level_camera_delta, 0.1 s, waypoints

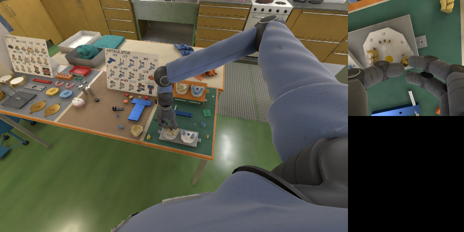R -46 734 487, -1 100 -1, -85 -1 53, 2, tips 0 -14 159, 15 12 160, -15 9 159. Base. Head -20 52. Camera 773, 0 79 61, 100 0 0

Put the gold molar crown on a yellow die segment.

R500500500500500500505t500497500i500503500m500503500 B500500500 E503500
